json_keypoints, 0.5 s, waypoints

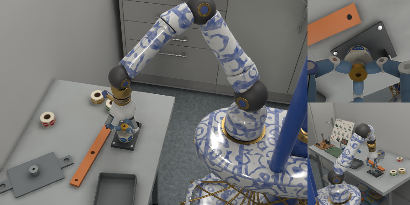R 477 111 60, 1 0 -100, -87 -49 0, 23, tips 0 -20 132, 16 10 132, -17 9 132. Base. Camera 171 975 1152, 15 -67 -73, -98 -21 -1
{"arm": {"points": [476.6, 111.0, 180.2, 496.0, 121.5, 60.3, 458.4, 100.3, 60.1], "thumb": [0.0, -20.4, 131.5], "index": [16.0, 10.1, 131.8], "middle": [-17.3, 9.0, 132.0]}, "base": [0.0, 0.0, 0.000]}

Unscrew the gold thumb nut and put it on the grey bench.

{"arm": {"points": [476.8, 111.2, 180.5, 501.6, 112.8, 60.6, 453.0, 108.7, 60.4], "thumb": [0.0, -23.7, 131.1], "index": [18.9, 11.3, 131.6], "middle": [-20.2, 10.9, 131.8]}, "base": [0.2, 0.0, -0.001]}
